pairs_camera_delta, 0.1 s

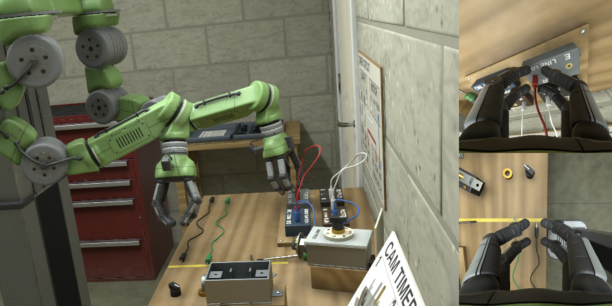R -117 154 1211, 6 99 -12, -99 7 13, 17, tips 18 -16 146, 18 16 147, -18 17 146, -18 -16 147. L 163 91 1431, 31 95 11, 53 -27 80, 15, tips 18 16 146, 18 -15 146, -18 -16 146, -18 16 146. Base. Camera 544, -10 -96 -25

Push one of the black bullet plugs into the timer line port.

R: position x=-1 y=+1 z=+0 rotation rx=-0.2 ry=+0.1 rz=-0.1 grip=+1 thumb thumb_x=+0 thumb_y=+0 thumb_z=+0 index index_x=+0 index_y=+0 index_z=+0 middle middle_x=+0 middle_y=+0 middle_z=+0 ring ring_x=+0 ring_y=+0 ring_z=+0 | L: position x=-13 y=-26 z=+1 rotation rx=+2.5 ry=+4.7 rz=+2.1 grip=+2 thumb thumb_x=+0 thumb_y=+1 thumb_z=+0 index index_x=+0 index_y=-1 index_z=+0 middle middle_x=+0 middle_y=+0 middle_z=+0 ring ring_x=+0 ring_y=+0 ring_z=+0 | base forward=+0 left=+0 turn_left=+0.0
